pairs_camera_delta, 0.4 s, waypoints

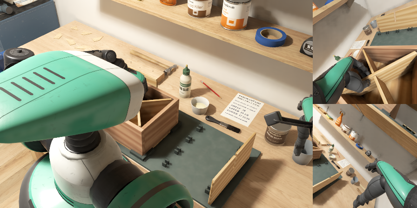R 338 57 763, 10 49 86, 31 -84 45, 96, tips 15 -12 123, 21 106 124, 4 106 125, -13 107 122, -28 104 102. L -79 -31 1381, 4 81 58, -99 11 -9, 10, tips 15 -32 125, 24 -56 126, 6 -57 125, -10 -42 56, -22 -42 51. Base. Camera 1062, 0 -75 -66

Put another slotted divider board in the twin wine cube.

R: position x=+0 y=+0 z=-1 rotation rx=-0.4 ry=+0.3 rz=-0.3 thumb thumb_x=+0 thumb_y=+0 thumb_z=+0 index index_x=+0 index_y=+0 index_z=+0 | L: position x=+50 y=-26 z=-76 rotation rx=+0.0 ry=+0.1 rz=+0.0 grip=+29 thumb thumb_x=+0 thumb_y=+11 thumb_z=+0 index index_x=+0 index_y=-17 index_z=-1 middle middle_x=+0 middle_y=-16 middle_z=+0 ring ring_x=+0 ring_y=+1 ring_z=+7 little little_x=+0 little_y=+2 little_z=+5 | base forward=+0 left=+0 turn_left=+0.0
